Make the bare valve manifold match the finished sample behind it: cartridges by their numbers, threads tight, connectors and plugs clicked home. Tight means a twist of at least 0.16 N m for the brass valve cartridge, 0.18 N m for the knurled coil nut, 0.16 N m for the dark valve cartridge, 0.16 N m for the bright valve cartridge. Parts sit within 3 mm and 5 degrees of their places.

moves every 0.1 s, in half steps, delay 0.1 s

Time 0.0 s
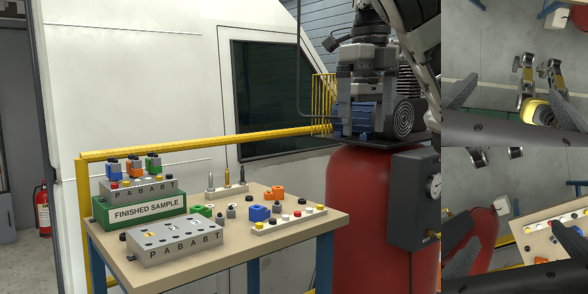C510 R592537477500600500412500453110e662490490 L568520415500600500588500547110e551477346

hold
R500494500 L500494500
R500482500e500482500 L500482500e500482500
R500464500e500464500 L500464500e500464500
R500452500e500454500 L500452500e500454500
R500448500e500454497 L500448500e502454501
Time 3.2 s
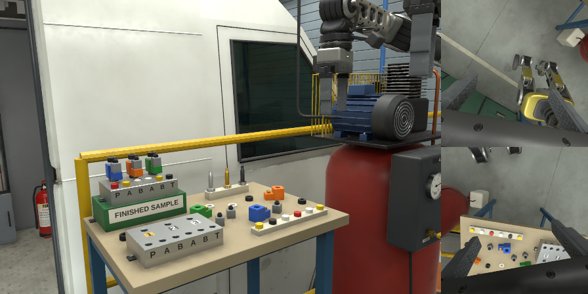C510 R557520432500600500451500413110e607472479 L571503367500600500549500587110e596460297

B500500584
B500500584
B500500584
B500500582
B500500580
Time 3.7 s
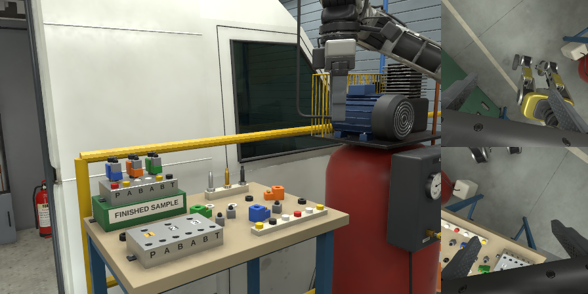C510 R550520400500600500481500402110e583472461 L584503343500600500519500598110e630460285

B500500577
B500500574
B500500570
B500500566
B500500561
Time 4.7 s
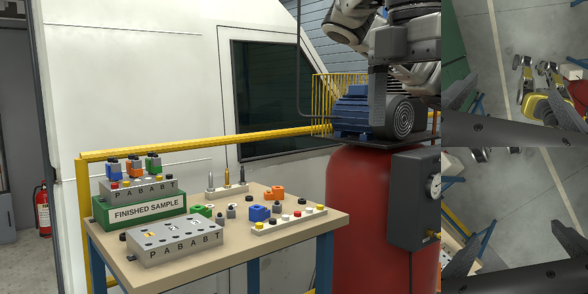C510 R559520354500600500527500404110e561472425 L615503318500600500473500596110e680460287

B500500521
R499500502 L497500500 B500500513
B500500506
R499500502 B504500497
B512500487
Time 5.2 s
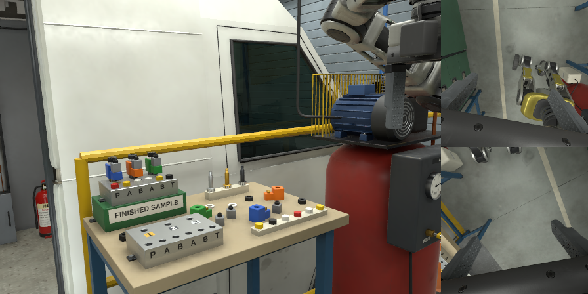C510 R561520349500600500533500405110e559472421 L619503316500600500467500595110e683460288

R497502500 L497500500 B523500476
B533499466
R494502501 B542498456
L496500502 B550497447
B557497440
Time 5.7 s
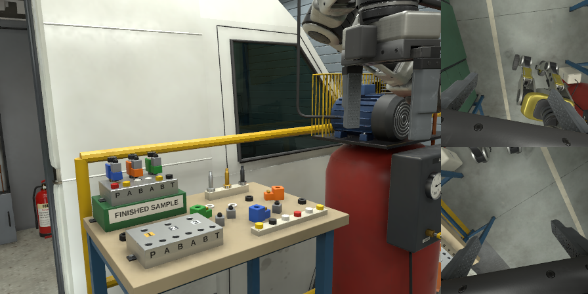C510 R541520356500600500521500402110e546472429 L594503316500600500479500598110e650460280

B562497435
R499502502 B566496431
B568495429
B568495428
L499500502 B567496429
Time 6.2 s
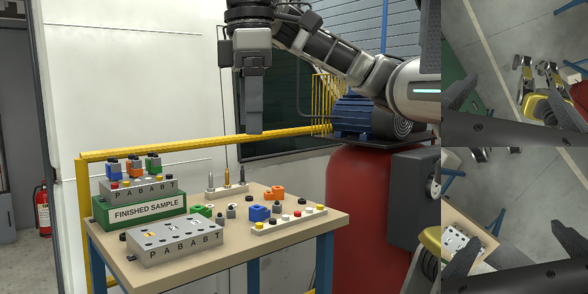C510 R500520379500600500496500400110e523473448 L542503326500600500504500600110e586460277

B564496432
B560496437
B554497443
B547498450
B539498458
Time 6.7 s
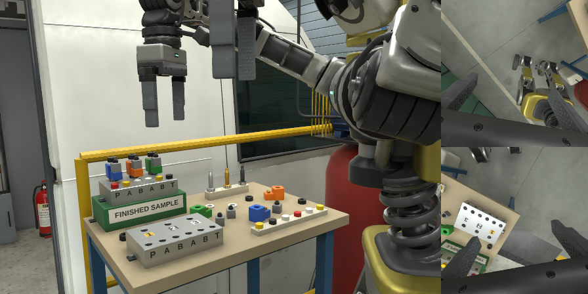C510 R469520408500600500472500404110e508473469 L496503348500600500528500596110e530460288

R502498497 L504500498 B530499468
B519500479
B509500490
R504498495 L504498495
hold
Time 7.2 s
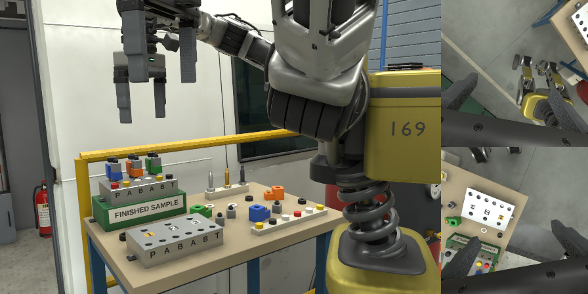C510 R459520420500600500464500407110e504473476 L481503358500600500536500593110e514460294

hold
hold
R505500517500502500460
R513500538500506500460
R524500576500512500460
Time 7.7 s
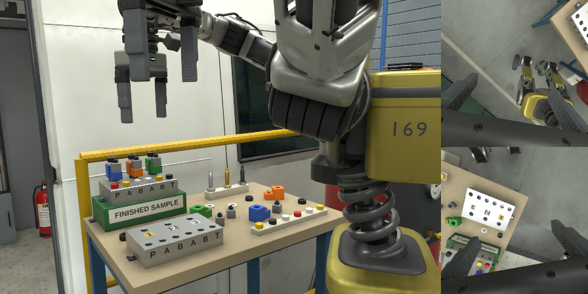C510 R460520422500600500463500407090e506472480 L482503357500600500536500593110e514460294

R532500607500518500460
R537500627500520500467e565504598
R540500629500522500500e573506594
R540500629501522498500e577514587
R539500628501520498500e580518576
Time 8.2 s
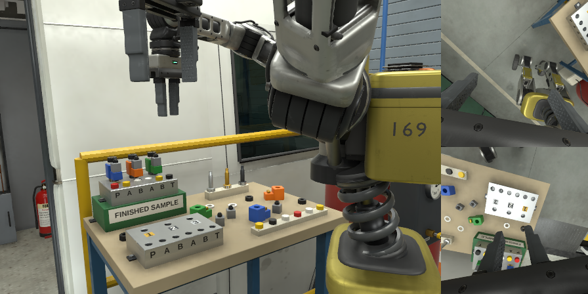C510 R469520452499600500447499415032e523475505 L482502357500600500536500593110e514460294

R540508629501520498500e582524568
R540518629500520500500e583534563
R540546629501520498500e582546558
R539572628501522498500e580554551
R537588630501522498500e579558542
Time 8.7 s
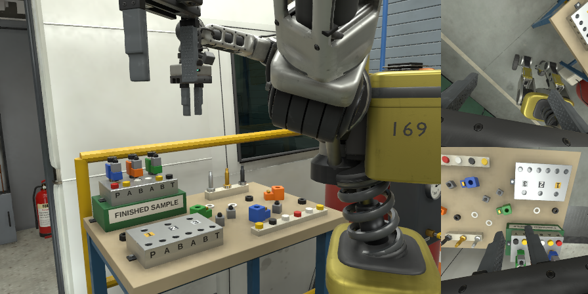C510 R480527487500600500432500427032e546485521 L482503357500600500536500593110e514460294

R539592628500520500500e576556533
R539592628500520500500e571554523
R540592629500522500500e564548516
R540592629503522500500e551542510
R539592628503520500500e539534506
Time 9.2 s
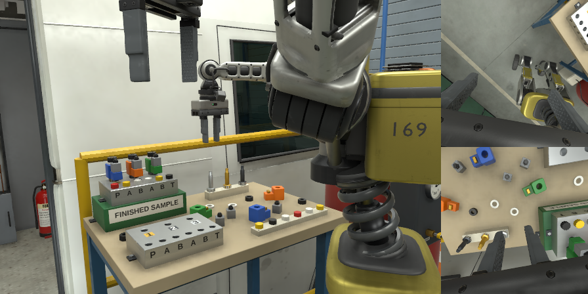C510 R491552522500600499419499442032e564499527 L482503357500600500536500593110e514460294

R537592627502520501500e523528503
R535586620502520501500
R526562590502514501500
R514536552502508501500
R503514522500504500500
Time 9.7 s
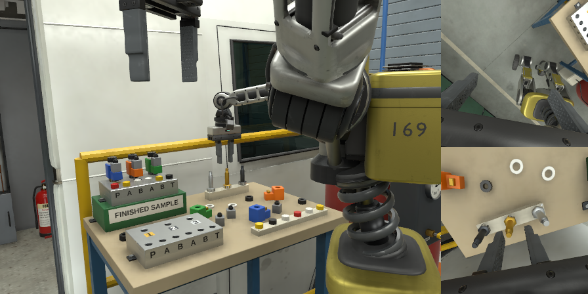C510 R500573551500600500411500455032e567505528 L482502358500600500536500593110e514460294

hold
hold
hold
hold
hold
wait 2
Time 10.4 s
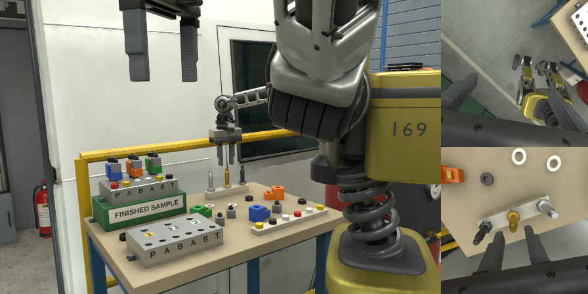C510 R500574553500600500410500456032e566505528 L482503357500600500536500593110e514460294

hold
R501520498
R503540500502500501500
R503554502
R502558501
R500552500
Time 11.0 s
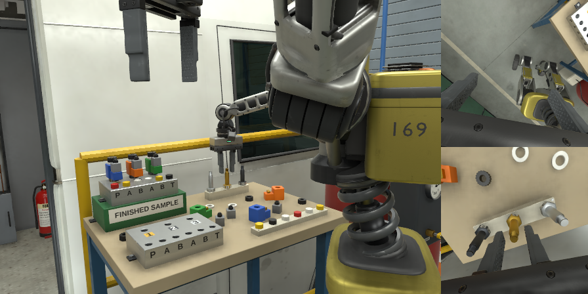C510 R500584553500600500410500456032e564507528 L482502357500600500536500593110e514460294

R500542500
R500528500
R500514500
R500506500
hold
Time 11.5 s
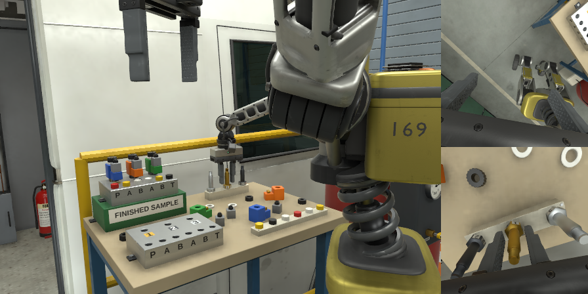C510 R500591553500600500410500456032e563509528 L482503357500600500536500593110e514460294

hold
R500498500500500500468
hold
hold
hold
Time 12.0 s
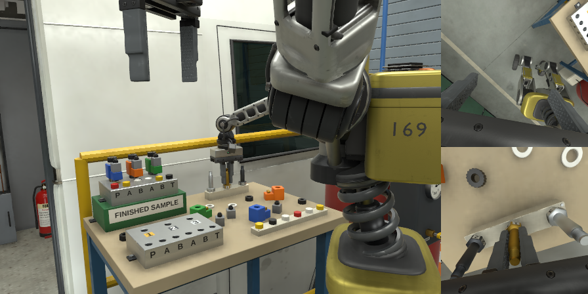C510 R500591553500600500410500456016e563509528 L482503357500600500536500593110e514460294

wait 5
R502498501
hold
hold
hold
R500486500
R498470499
R498446496
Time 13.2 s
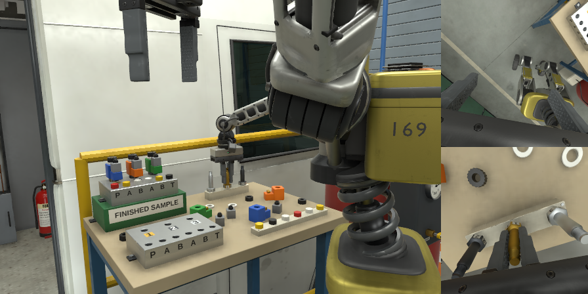C510 R500589553500600500410500456016e564509528 L482503358500600500536500593110e514460294

R494428488500496500500
R480440458500486500500e504476498
R460466425498474499500
R446486398500464497500
R440496386500460500500
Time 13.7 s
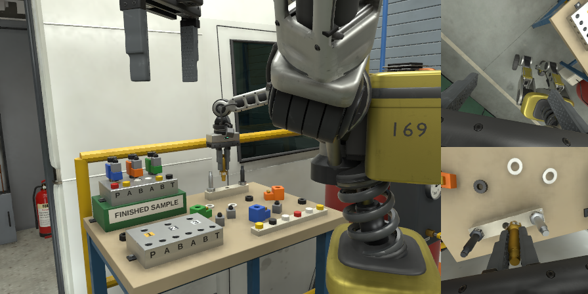C510 R494576542500600500417500444016e562504528 L482503357500600500536500593110e514460294

R440500380500460500500
R441500381499460502500
R438500382499458502500e427492485
R438498382500458500500e419490479
R440500380498460499500e413492471
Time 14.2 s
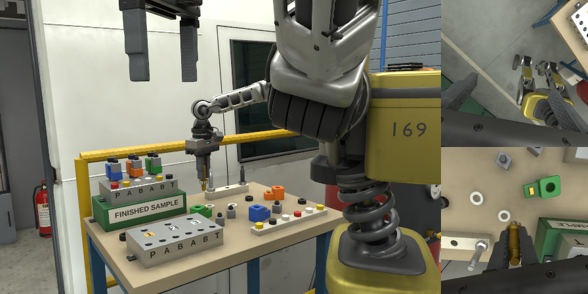C510 R478576510500600500444500417016e544502524 L482502358500600500536500593110e514460294

R440500383498460499500e409494463
R440498383500460500500e408498455
R438498382499460502500e412498447
R438500382499458502500
R439498384499458502500
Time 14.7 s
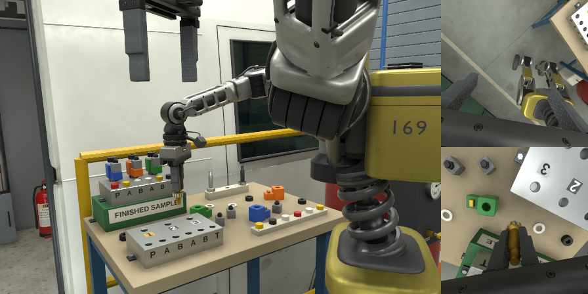C510 R462576478500600500479500402016e519502511 L482503357500600500536500593110e514460294

R441498384500460500500
R445498392500464500500
R460500419499474502500
R476500453499484502500
R489498481
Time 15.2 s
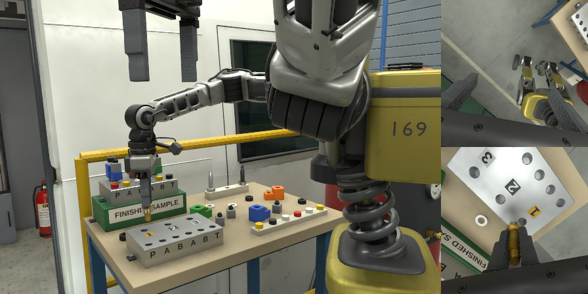C510 R448576451500600500510500401016e503505494 L482503357500600500536500593110e514460294

R497498495500498500500
hold
hold
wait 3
R502500501
hold
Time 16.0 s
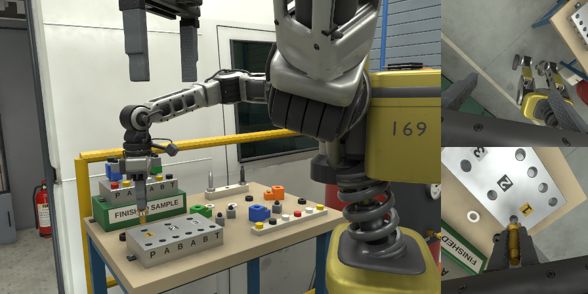C510 R447576450500600500512500401016e503505493 L482503357500600500536500593110e514460294

hold
hold
R500510500502496501500
R500520500502492501500
R502524501500492500500
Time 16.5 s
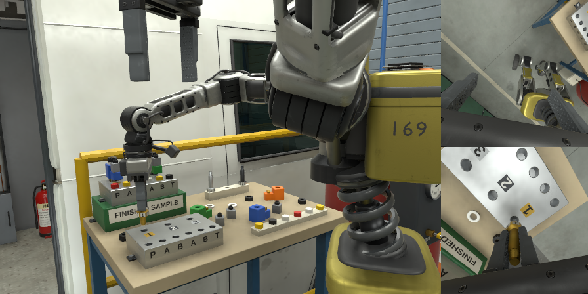C510 R448579450500600500515500401016e503506493 L482503357500600500536500593110e514460294

R502524501
R502524501500498500500
R500522500
R497518500
R500516500500508500500
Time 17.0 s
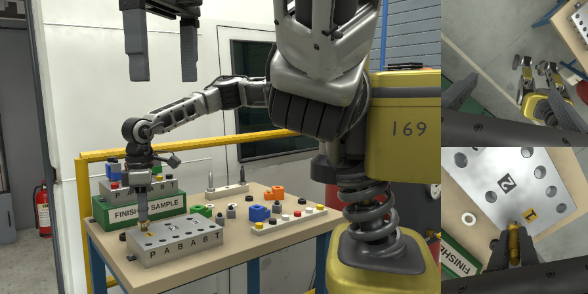C510 R448585450500600500517500402016e502509492 L482502357500600500536500593110e514460294

R500510500500548500500
R499502502500590500500e498490499
R499500502500612500500
R499502502500616500500
R499500502500618500500
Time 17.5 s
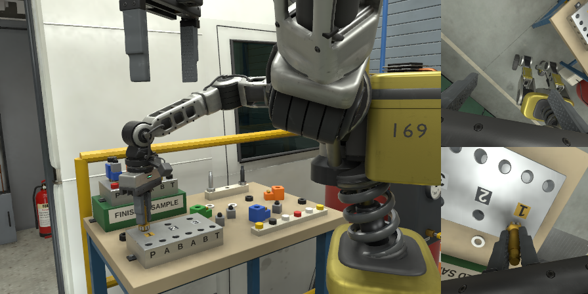C510 R448586450500600500444500417016e502508492 L482503357500600500536500593110e514460294

R499500502500616500500
R499500502500616500500
R499500502500616500500
R499500502500616500500
R499500502500616500500
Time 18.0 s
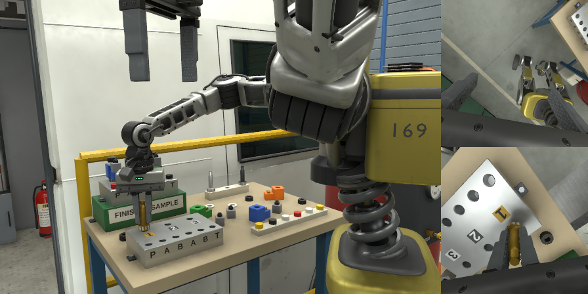C510 R448586450500600500400500510016e502508491 L482503357500600500536500593110e514460294

R500500503500616500500
R500500503500618500500e497492498
R500500503500618500500
R502500501500616500500
R502500501500616500500e498488496
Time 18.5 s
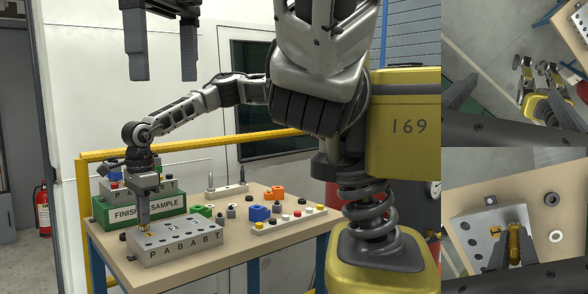C510 R448586450500600500462500592016e502506491 L482503357500600500536500593110e514459294

R502500501500616500500
R502500501500616500500
R502500501500616500500
R500500500500616500500
R500500500500616500500
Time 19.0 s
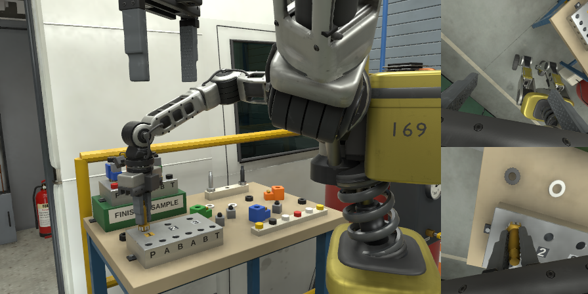C510 R448586450500600500571500570016e501504490 L482502357500600500536500593110e514460294

R500500500500616500500
R500500500500616500500
R500500500500616500500
R500500500500608500500e496486492
R500500500500568500500
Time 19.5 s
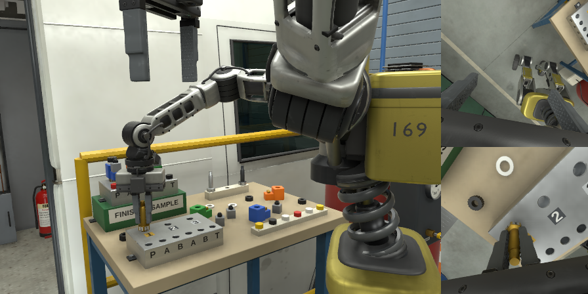C510 R448586450500600500599500484016e501501489 L482502357500600500536500593110e514460294

R500500500500526500500
hold
hold
R500500500500498500510
R500500500500490500500
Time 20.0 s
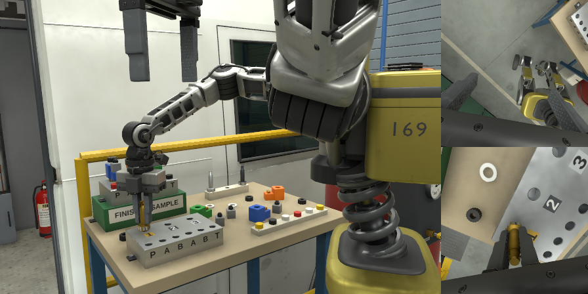C510 R448586450500600500596500473026e501501489 L482503357500600500536500593110e514460294

R500500500500452500500
R500500500500410500500
R500500500500390500500
R500500500500386500500
R500500500500384500500
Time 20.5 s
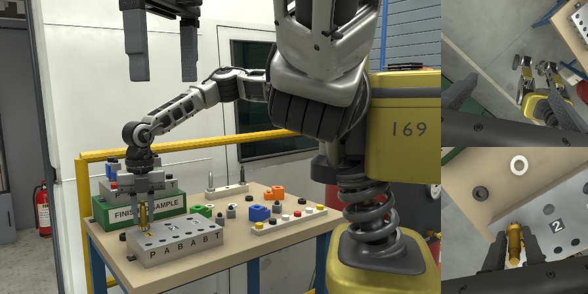C510 R448586450500600500588500547026e501503490 L482503357500600500536500593110e514460294

R500500500500384500500
R500500500500384500500
R500500500500384500500
R500500500500384500500e502500501
R500502500500386500500
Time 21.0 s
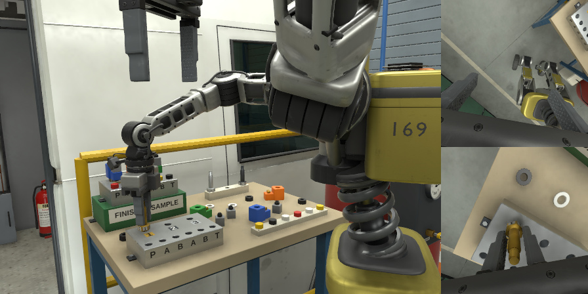C510 R448586450500600500501500600026e501505491 L482503357500600500536500593110e514460294

R500500500500386500500
R500500500500384500500
R500500500500384500500
R500500500500384500500
R500500500500384500500
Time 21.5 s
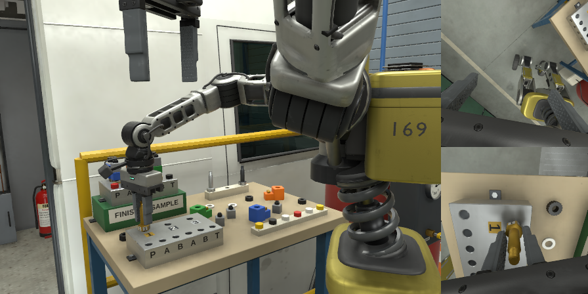C510 R448586450500600500413500549026e502507491 L482503357500600500536500593110e514460294

R500500500500384500500
R500500500500386500500
R500500500500386500500
R500500500500384500500e499496502
R500500500500384500500
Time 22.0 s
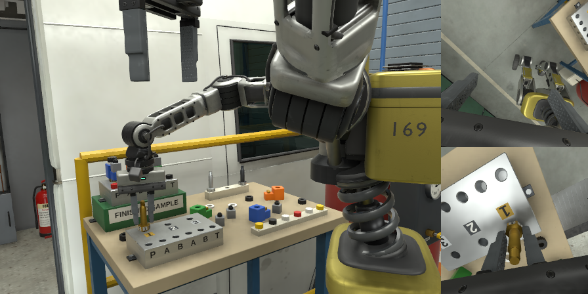C510 R448586450500600500415500447026e502508492 L482503357500600500536500593110e514460294

R500500500500384500500
R500500500500386500500
R500500500500386500500
R500500500500392500475
R500500500500432500500
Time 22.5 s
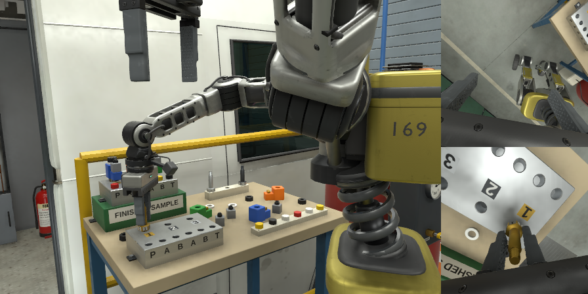C510 R448586450500600500504500400026e502510492 L482503357500600500536500593110e514460294

R500500500500484500500
R500500500500544500500
R500500500500590500500
R499500502500612500500e495490496
R499500502500616500500
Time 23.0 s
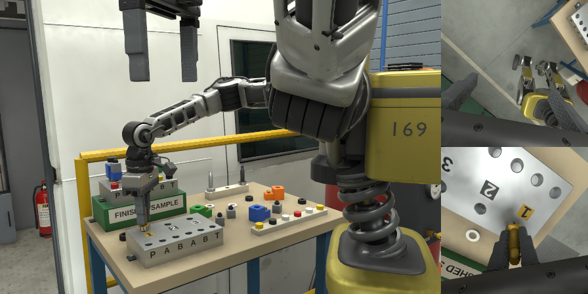C510 R448586450500600500460500408015e502509492 L482503357500600500536500593110e514460294

R499500502500616500500
R500500500500616500500
R500500500500616500500
R500500500500616500500
R500500500500616500500
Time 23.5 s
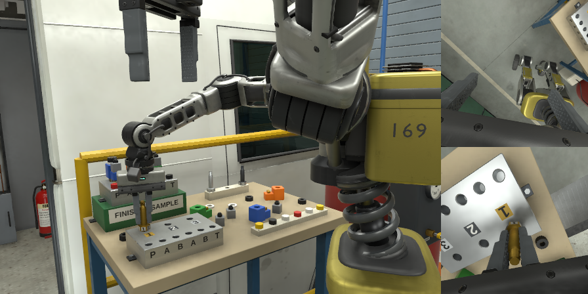C510 R448586450500600500400500491016e502508492 L482503357500600500536500593110e514460294

R500500500500616500500
R500500500500616500500
R500500500500616500500e497490495
R500500500500616500500
R500500500500616500500
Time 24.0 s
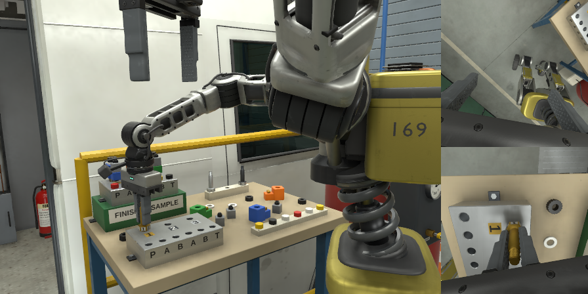C510 R448586450500600500445500583016e501506491 L482502357500600500536500593110e514460294

R500500500500618500500
R500500500500618500500
R500500500500616500500
R500500500500616500500e500488497
R500500500500616500500
